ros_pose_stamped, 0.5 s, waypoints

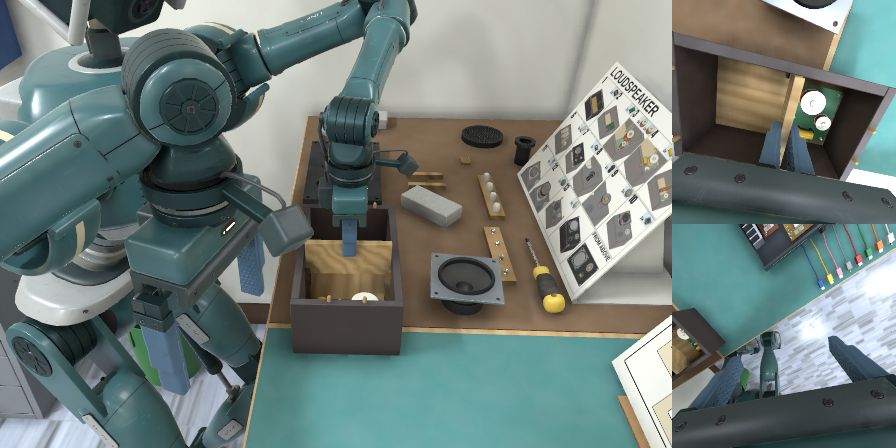R 381 -313 309, 0 0 -100, 0 -100 0, 110. L 354 74 117, 0 0 -100, 35 -94 0, 9. Base. Camera 606 -600 656, -31 76 -57, 93 38 0
right_pose: {position: {x: 0.3814, y: -0.3125, z: 0.3093}, orientation: {x: -1.000, y: 0.000, z: 0.001, w: 0.002}}
right_gripper: {position: 0.1100}
left_pose: {position: {x: 0.3542, y: 0.0739, z: 0.1173}, orientation: {x: -0.984, y: -0.177, z: -0.001, w: 0.002}}
left_gripper: {position: 0.0091}
base: {forward: 0.0000, left: 0.0000, turn_left: 0.000}

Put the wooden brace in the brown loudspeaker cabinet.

right_pose: {position: {x: 0.3816, y: -0.3128, z: 0.3090}, orientation: {x: -1.000, y: 0.000, z: 0.001, w: 0.002}}
left_pose: {position: {x: 0.3541, y: 0.0732, z: 0.0714}, orientation: {x: -0.984, y: -0.176, z: -0.001, w: 0.000}}
left_gripper: {position: 0.0000}
base: {forward: -0.0001, left: -0.0001, turn_left: 0.000}
